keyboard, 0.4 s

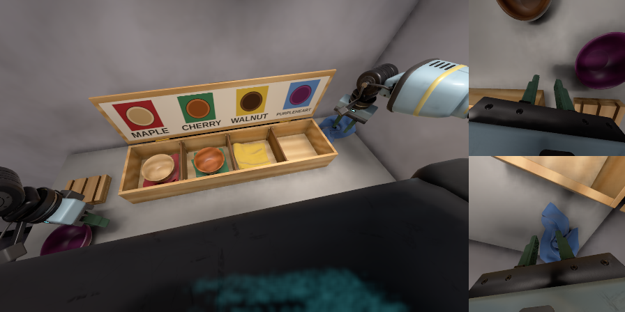R 436 457 460, 9 99 7, -70 1 71, 34. L -374 453 94, 18 98 -2, -98 18 10, 31. Base. Head -12 55. Camera 550, 0 82 57, 100 0 0

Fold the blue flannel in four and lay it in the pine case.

R> a10 f21 w1 k1 e15 j3
